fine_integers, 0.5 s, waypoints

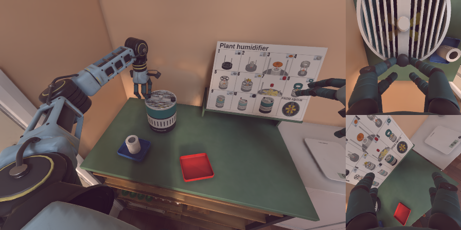R 556 -149 1185, 63 11 -77, -36 -84 -41, 112, tips 19 -66 131, 19 66 131, -19 66 131, -19 -66 131. L 526 466 1016, 0 0 -100, -93 -36 0, 24, tips 18 19 131, 19 -21 131, -19 -20 131, -19 21 131. Base. Head 32 44. Camera 124 45 1415, 61 38 -69, 53 -85 0
55566,-14855,118508,-26144,7097,-8899,11170,1858,-6601,13109,1857,6587,13114,-1857,6589,13113,-1857,-6598,13110,52586,46601,101552,-25868,17754,23,2386,1818,1895,13132,1857,-2111,13127,-1857,-2044,13077,-1857,2076,13077,0,0,0,5611,7640

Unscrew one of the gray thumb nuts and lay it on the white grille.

55553,-14852,118512,-26132,7100,-8893,11170,1857,-6583,13116,1857,6567,13123,-1857,6567,13123,-1857,-6567,13123,52585,46589,101555,-25877,17744,23,492,1817,833,12800,1857,-556,12613,-1857,-685,12653,-1857,717,12653,1,-4,-1,5589,7647
